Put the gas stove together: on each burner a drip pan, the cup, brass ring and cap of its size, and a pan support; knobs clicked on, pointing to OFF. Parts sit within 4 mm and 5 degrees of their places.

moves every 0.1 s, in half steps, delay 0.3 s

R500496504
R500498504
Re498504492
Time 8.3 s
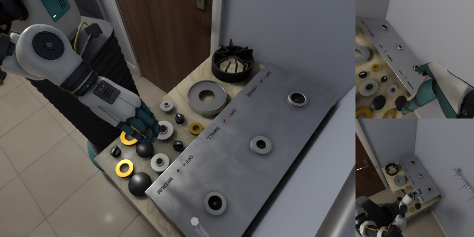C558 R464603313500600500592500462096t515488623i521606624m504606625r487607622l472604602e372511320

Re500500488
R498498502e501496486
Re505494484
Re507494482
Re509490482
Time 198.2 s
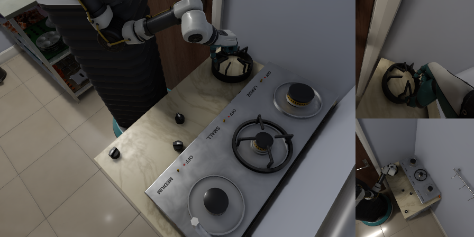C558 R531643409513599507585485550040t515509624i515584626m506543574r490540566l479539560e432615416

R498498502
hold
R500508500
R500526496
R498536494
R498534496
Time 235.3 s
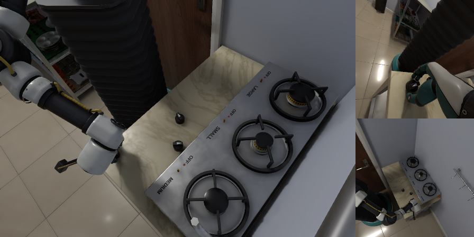C558 R428666322500600500471500596040t515520624i524574626m506575625r490540566l479539559e393571345

Ri500502501
Rt500494501i501503500m500503501
Rt500499501i501500500m500500501
Rt500504500i500495500m500496500
Rt500506500i500496500m500495500
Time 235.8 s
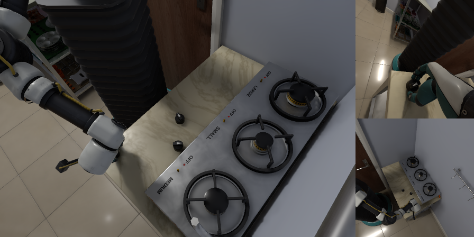C558 R428666322500600500471500596039t515520624i524574625m506574625r490540566l479539559e393571345

Rt500505500i500495500m500495500
Rt500499500i500495500m500495500
Rt500501500i499500500m500499500
Rt500508499i499499500m500498499r500500499l500500499
Rt501515497i499497499m500497498r500500497l500500497
Rt501516496i500494498m500494497
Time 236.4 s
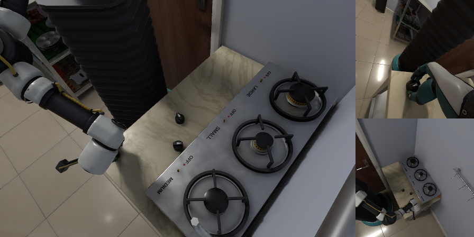C558 R428666322500600500471500596031t515522625i524568626m507568626r490540566l479539559e393571345

Rt501513496r500500497l501500497
Rt501514497i499491498m499491498r500500497l501501497
Rr500500497
Ri499492499r500500497l500500498
R500488502m500493498r500500497l500500498
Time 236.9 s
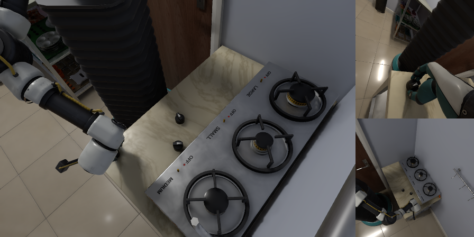C558 R428666322500600500471500596029t515525624i524569625m507569625r490540562l479539556e393571345

R500476502
R514468505500510500500
R538468509500528500500t501515496r499501499l500501499
R562468512500544500500
R581466513502556500500
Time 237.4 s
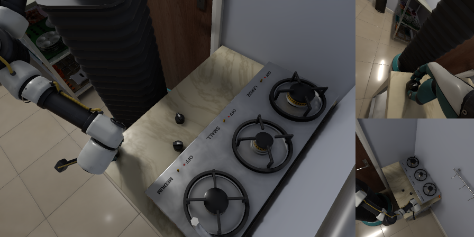C558 R428663322500600500472500596028t515525624i524568626m506568626r491540558l479540553e393566343

R590464511500564500500r500501499l500501499
R592466509500568500500
R590468505500568500500
R590470501500568498500r500502499
R588470495500568498500
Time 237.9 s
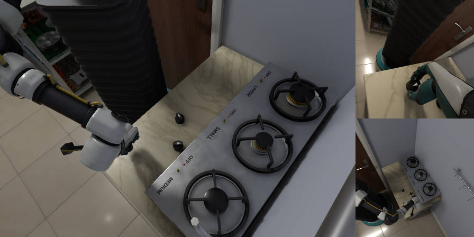C558 R449655324499600500523500597028t515525624i524568626m506568626r490541557l478541551e396560340

R584470491500568498500
R580470485500568498500
R575472483500568500500
R567474480498566500500
R559476478498564498500
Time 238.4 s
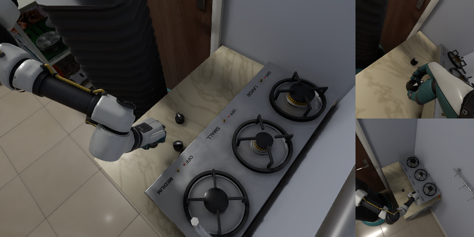C558 R469648323499600501571500571028t515525624i524568626m506568626r490543556l478542551e398555338

R549480478498560498500
R539482479498558500500
R533484479498554500500
R527486479498552498500
R525486479498554498500
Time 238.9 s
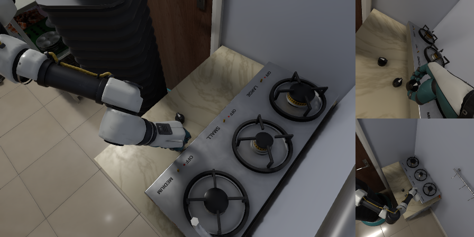C558 R484643317499600501598500521028t515525624i524568626m506568626r490543556l478542551e398554338

R521486479498558498500
R515488475500564500500
R509490476500566500500
R505492476498568500500
R501494478498568500500
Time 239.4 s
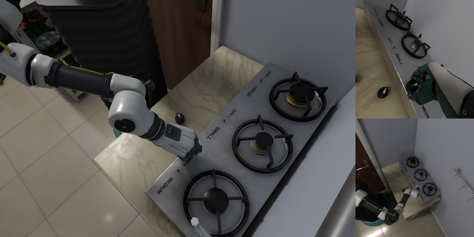C558 R491640310500600501596500472028t515525624i524568626m506568626r490543556l478542551e396565342

R495496478498568500500
R491498478498568500500
R487500480500568500500
R485502483500568500500
R481504485500568500500
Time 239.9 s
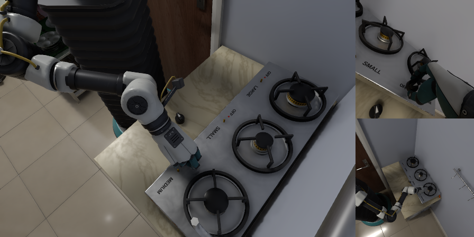C558 R491639304500600500563500423028t515525624i524568626m506568626r490543556l478542551e399581350

R482506489498562502500
R484506491498550502500
R488504494500534502500
R492502498500516500500
hold
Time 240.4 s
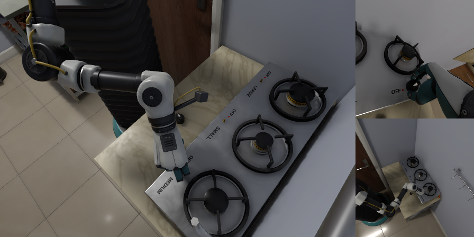C558 R487641299501600500510500400028t515525624i524568626m506568626r490543556l478542551e410593358

hold
hold
hold
hold
Rt500514497i498492498
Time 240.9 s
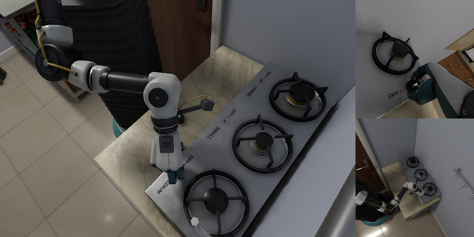C558 R486641298501600500499500400028t515525624i524568626m506568626r490543556l478542551e411593359

R500496500
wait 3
R500498502
R500500504
R500504504
R500504504
R500504502
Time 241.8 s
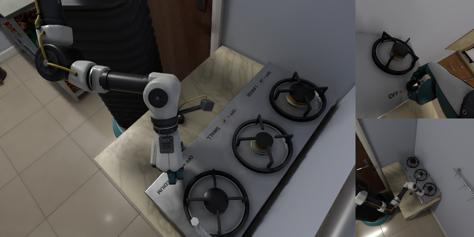C558 R486642298501600500499500400028t515525624i523568626m506568626r490543556l478542551e412594359

R500506502
R500508502
R498508502
R498508502
R500510502
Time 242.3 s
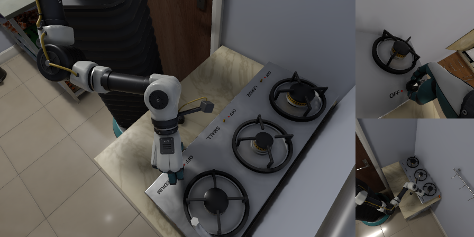C558 R486644298501600500499500400028t515525624i523568626m506568626r490543556l478542551e412595360

R500510502
R500508502
R500506502
R500496502
hold
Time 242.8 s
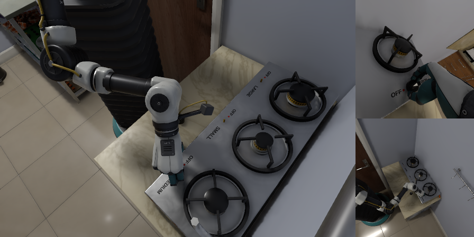C558 R486647298501600500499500400028t514524625i523568625m506568625r490543556l478542551e413596361

hold
hold
hold
hold
R498496502t501508498i500496499m500496499
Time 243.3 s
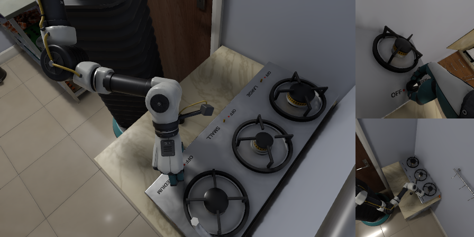C558 R486647298501600500499500400028t514524625i523567625m506568625r490543556l478542551e413596361

R498494502t500501500i500499500m500499500
Rt500498500i500502500m500502500
R500490502t500496500i500504500m500504500
R500482502t500492500i500509500m500509500r500499502l500499501
R500472502i500508500r500498504l500499503
R500466500500500502500t500497500r500499503l500499503
R500466494r500499506l501499505
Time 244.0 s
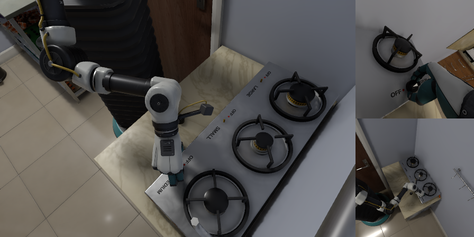C558 R485646298501600500499500400035t514521625i524571626m506571626r490543556l478541551e412595360

R501474484t501501500
R499484474r500499505l500500503
R499492470r500500502l500500502
R499496472r500500502l500500502
R499498484
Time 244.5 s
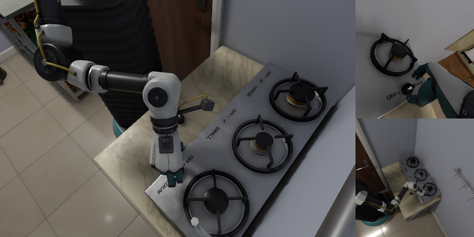C558 R485639296500600500499500400046t515516625i524578626m506578626r490541563l479540557e412591357

hold
hold
hold
hold
hold
R500502502
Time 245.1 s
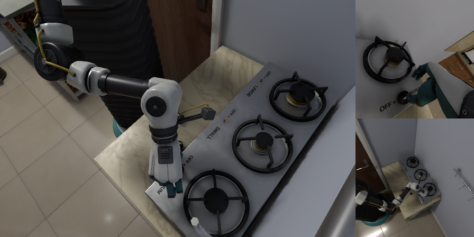C558 R485639291500600500499500400046t515516625i524578626m506578626r490540566l478540559e414590356

R500506504
R498508504
R498512504
R498516504
R498520504
R496524502
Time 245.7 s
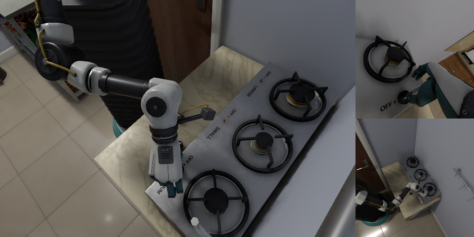C558 R485640291500600500499500400046t515517624i524578626m506578626r490540566l478540559e414591356

R496528502500500502500
R496532504t500499500
R496538506
R496542506
R494546506
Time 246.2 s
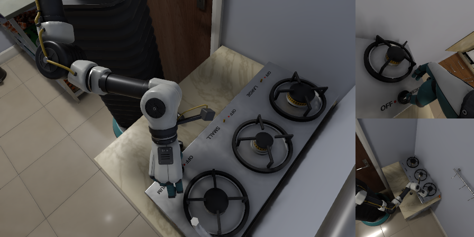C558 R485640291501600501500501400046t515516624i524578626m506578626r490540566l478540559e415591357

R504500498500500500500
Rt502500502
Rt501498502
Rt501501501
Rt502502500
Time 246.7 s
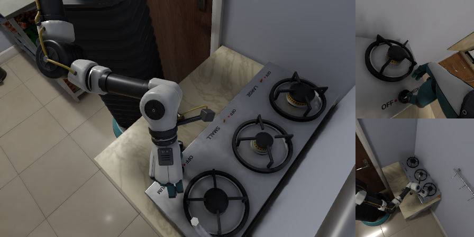C558 R486640290501600503500503400047t514515624i524578626m506578626r490540566l478540559e415590356

hold
hold
R500490502
R500478502
R502476502
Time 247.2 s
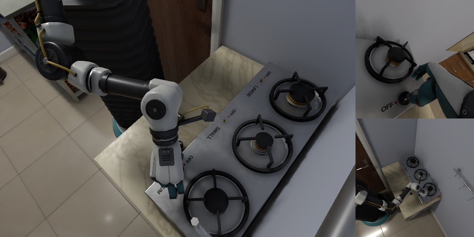C558 R486640291501600501500501400045t515517624i524578626m506578626r490540566l478540559e415591356

R500486504t500499500
hold
hold
hold
R497490522500510500500t500496500i500504500m500504500
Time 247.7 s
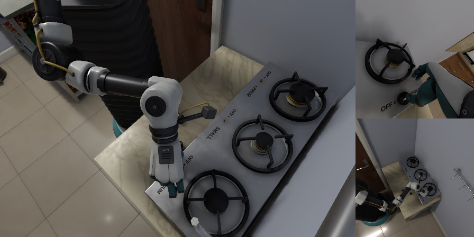C558 R486638291501600501500501400046t515516625i524578626m506578626r490540566l478540559e414590355

R492482546500520500500
R485482577500530502500
R482490599500534502500
R480516609500534502500
R482544603500530502500
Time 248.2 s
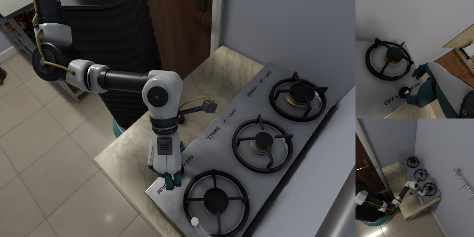C558 R485635299501600501488501401053t515513625i524581626m506581626r490540566l478540559e412591357

R493572586500528502500
R506586568500526502500
R514580548500524502500
R515560531500520500500
R511530516500512500500
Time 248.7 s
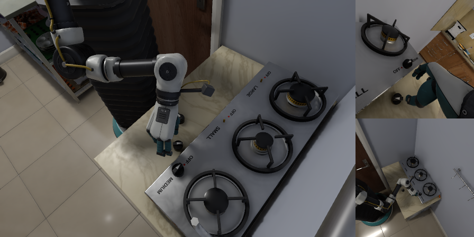C558 R482648322500600500461500408054t515513624i524582626m506582626r490540566l478540559e416606376

R504510508
hold
hold
hold
R500520502t500506500i500495500m500494500
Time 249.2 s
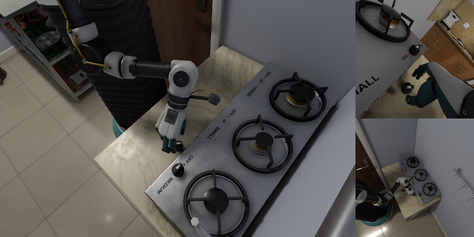C558 R484657326499600500453500412054t515513624i524582626m506582626r490540566l478540559e422609382

R500540502
R500542502i500495500m500494500
R500528500498500498500t500501500i500499500m500498500
R500514502t500506499i500497499m500496499r500500499
Rt500502499m500498499r499500500
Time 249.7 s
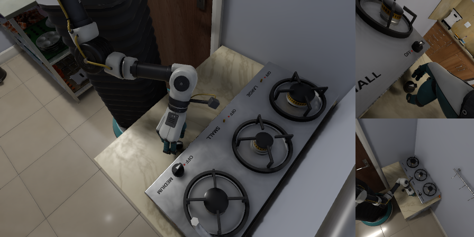C558 R484663326499600500453500412043t515518625i524577626m506576626r490540566l478540559e423610384

Rt500507499i500495500m500496499r500500499l501500499
Rt500499500i500499500m500501500r500500501l501499501
hold
hold
Rt500503500i500497500m500496500
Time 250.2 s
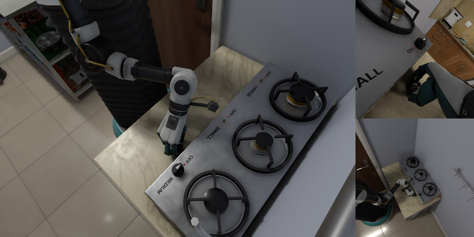C558 R484666326500600500453500412034t515523624i523572625m506572625r490540565l479539559e423610385

hold
Rm500496500
Rt500498500i500496500m500496500
Rm500501500
Rt500501500i500501500m501500500
Rt500508499i500501500m500498499r500500499l500500499
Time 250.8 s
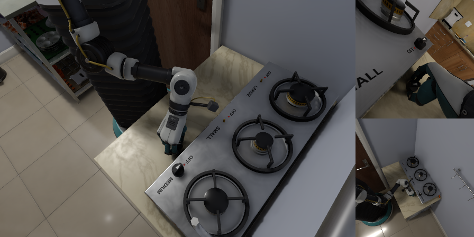C558 R484666326500600500453500412032t515522624i524570625m506569625r490540566l479539560e423610385

Rt501513498i499497499m500494498r500500497l500500497
Rt501514498i499494499m500493498
Rt500512498m500493498r500500497l501500497
R498490502i500493499m500492498r500500497l501501497
R498480502t500512497r500500497
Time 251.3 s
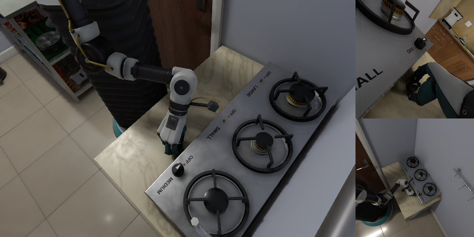C558 R484666326500600500453500412030t516525624i523570625m506569625r490540565l479539558e423610385

R504464506500494500500r500500497l500500498
R517448515500480500500t501513497r500500497l500500498
R531434527500464500500
R549422536500450500500r500501497l500501498
R569418538500442500500
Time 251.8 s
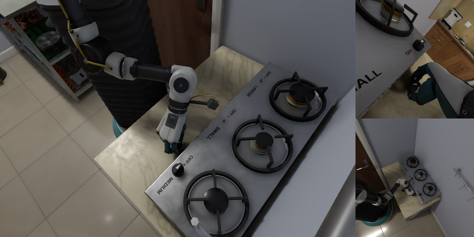C558 R485659327500600500458500409029t515524624i524569625m507568625r490540560l479539554e422610384

R587420535500438500500
R601440528500442502500r499501499l500501499
R613464522500448500500
R607490518500456500500
R587508513500466500500r500502499
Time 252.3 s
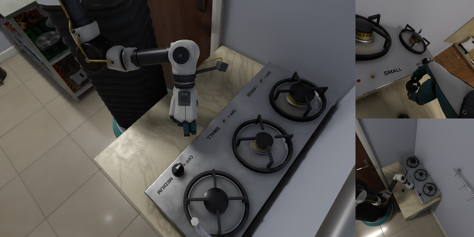C558 R501642335500600500502500400029t515524624i524569625m507568625r490541557l479540552e428610387

R554514508500480500500
R524508505500490498500
hold
hold
hold
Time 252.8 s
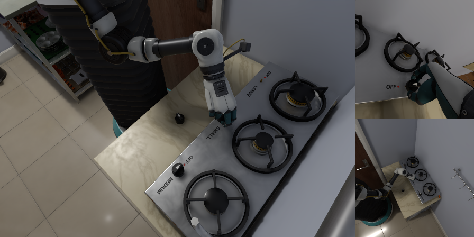C558 R523641338499600500532501405029t515524624i524569625m507568625r490543556l478541551e442608391

hold
hold
R498498502
R496498502
hold
hold
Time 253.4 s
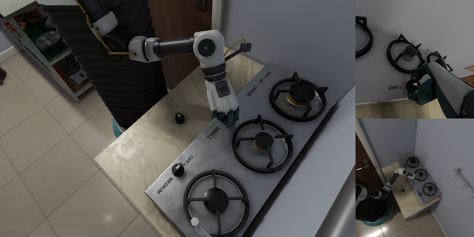C558 R523642338500600500532500405029t515524624i524569625m507568625r490543556l478541551e441608391

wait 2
R500500502
R500504502
R500506504
R498508504
R498508502
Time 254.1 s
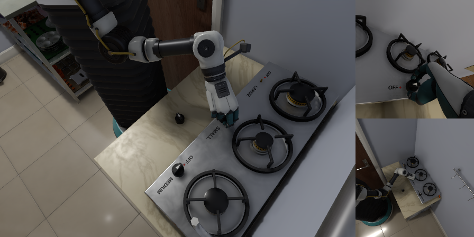C558 R523643338500600500532500405029t515524624i524569625m507568625r490543556l478541551e441608392

R498508502
R498508502
R498508502
R500508502
R498506502
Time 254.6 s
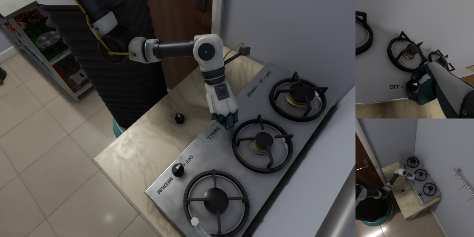C558 R523645338500600500532500405029t515524624i524569625m507568625r490543556l478541551e441608392

R498496502
hold
hold
hold
hold
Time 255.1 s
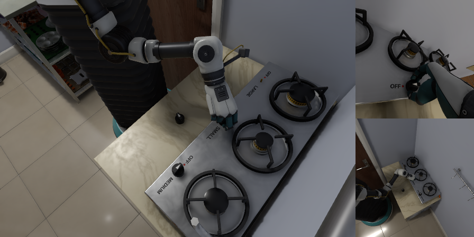C558 R523646338500600500532500405029t516524624i524569625m507568625r490543556l478541551e441608392

hold
Rt501512497m499494498
R498494502t501505499i499497499m500497499
Rt500499500i500501500m500501500
R500490502t500498500i500503500m500503500
R500482502t499496500i500505500m500505500
R500472502t499493500i500507500m500508500r500499502l500499502
R500466500t499494500m500506500r500498506l500498505
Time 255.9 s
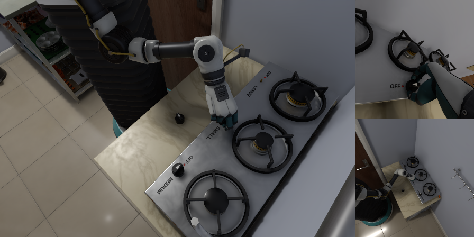C558 R523646338500600500532500405032t516523624i524570625m507569625r490543556l478541551e441608392

R502466494t500497500r500499504l500499504
R505476484r500497504
R507484476r500498504l501500502
R509492472
R509496474
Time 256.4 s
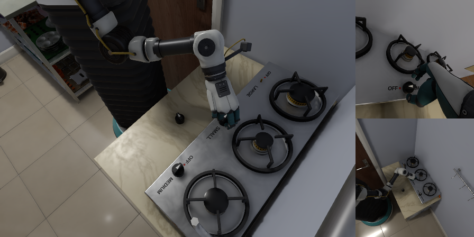C558 R523640337500600500532500405046t515516624i524577625m506577625r490541561l478540555e442607390

R505498484r500501502l500500502
hold
Rl500500502
hold
hold
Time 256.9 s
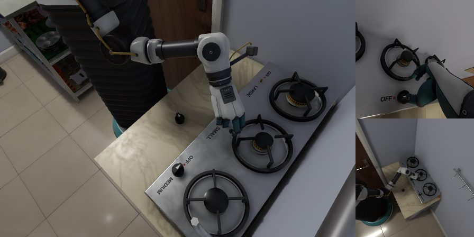C558 R526639331500600500532500405046t515516624i524577625m506577625r490540565l479540558e444605387

R498498502
R498504502
R498508502
R498508504
R496512504
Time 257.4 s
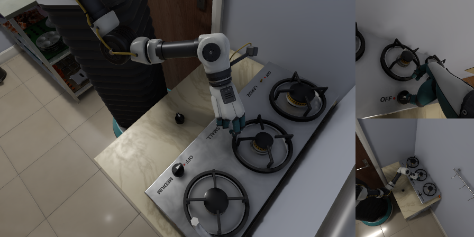C558 R526640331500600500532500405046t515516624i524577625m506577625r490540566l478540559e444605387

R496518504
R496522502
R496526502
R496530504t500500501
R494534504t500501501
